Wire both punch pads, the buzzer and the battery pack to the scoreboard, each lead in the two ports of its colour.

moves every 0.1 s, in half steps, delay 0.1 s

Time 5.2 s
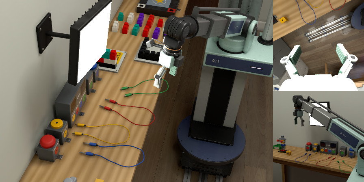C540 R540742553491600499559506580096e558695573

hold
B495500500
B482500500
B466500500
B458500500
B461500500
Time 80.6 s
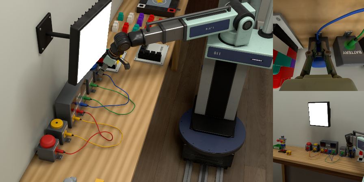C540 R472824672454588511476500403013e521772674

R492500502
R502500499
R504500500
R504500500
hold
hold
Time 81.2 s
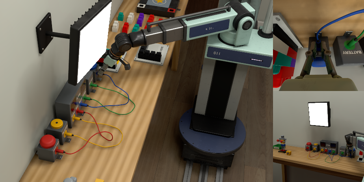C540 R472824672452587511477500403013e523772674

hold
hold
hold
R504500500500502500513
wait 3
R500500500
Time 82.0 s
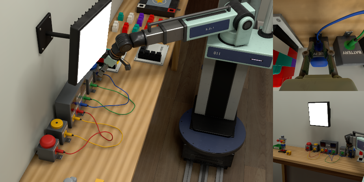C540 R472824672452587512476500403026e523773673

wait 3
R508490498
R519478496
R538456489
R555436486500500500512
R570422482
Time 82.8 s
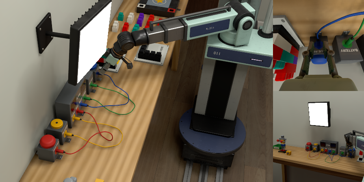C540 R476820671452587512476500403026e525770673

R579420481500500500520
R576428483
R565440485
R547456489
R533470492
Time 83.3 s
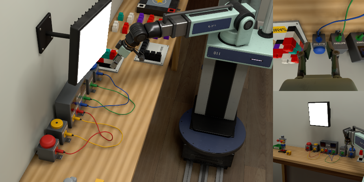C540 R490806668452587512476500403046e539758671

hold
R508494498500500500503
hold
hold
R500500500
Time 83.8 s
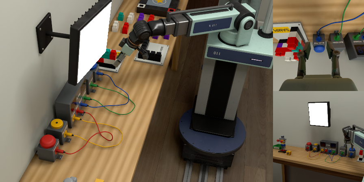C540 R493803667452587512476500403049e543755670

hold
hold
hold
hold
hold
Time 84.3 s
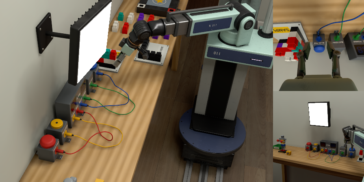C540 R493803667452587512476500403049e543755670

hold
hold
hold
hold
hold
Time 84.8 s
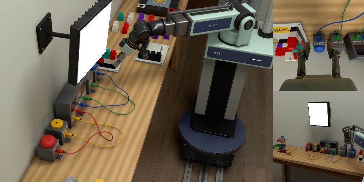C540 R493803667452587512476500403049e543755670

done
